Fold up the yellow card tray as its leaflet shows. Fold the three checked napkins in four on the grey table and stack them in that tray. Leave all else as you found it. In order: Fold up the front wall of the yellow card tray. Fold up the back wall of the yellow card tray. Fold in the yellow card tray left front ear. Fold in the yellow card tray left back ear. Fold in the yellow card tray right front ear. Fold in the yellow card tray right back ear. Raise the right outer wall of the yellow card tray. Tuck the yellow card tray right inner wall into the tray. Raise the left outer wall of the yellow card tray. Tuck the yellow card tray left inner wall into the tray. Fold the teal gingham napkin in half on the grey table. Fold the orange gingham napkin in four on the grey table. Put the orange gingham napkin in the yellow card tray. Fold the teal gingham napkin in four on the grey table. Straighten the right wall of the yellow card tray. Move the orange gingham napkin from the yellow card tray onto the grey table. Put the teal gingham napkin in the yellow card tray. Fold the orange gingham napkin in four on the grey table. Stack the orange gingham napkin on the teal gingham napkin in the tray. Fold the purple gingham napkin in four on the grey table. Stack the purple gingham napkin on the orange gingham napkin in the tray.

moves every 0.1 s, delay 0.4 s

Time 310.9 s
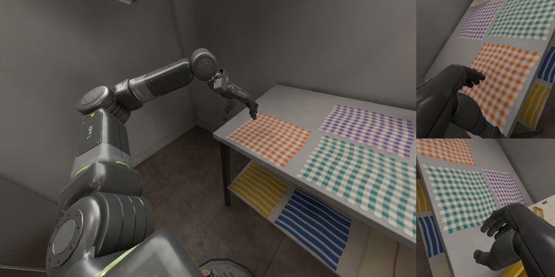C542 R613570258500600500508500600033t514523625i521571625m504571625r487571621l472573609e603526156 L514574353499600500402499481096t515512623i521394624m504394625r488394621l472396602e416541335 E545536

E490499
E466497
E432494
E399491
E380489
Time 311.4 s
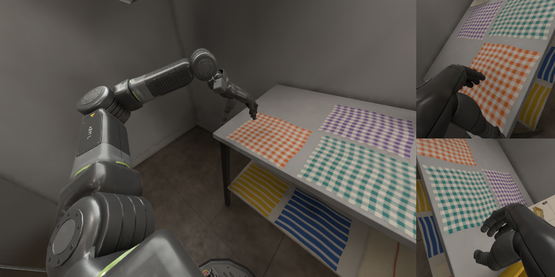C542 R613570258500600500508500600033t514523625i521571625m504571625r487571621l472573609e603526156 L513574353499600499402499481096t515512623i521394624m504394625r488394621l472396602e416541334 E545536

E378488
E395490
E428493
hold
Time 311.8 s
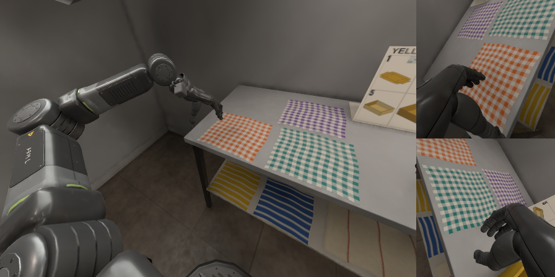C542 R599570289500600500480500598033t514523625i521571625m504571625r487571621l472573609e618527189 L478574353499600499411499455096t515512623i521394624m504394625r488394621l472396602e389541308 E529534

hold
hold
hold
hold
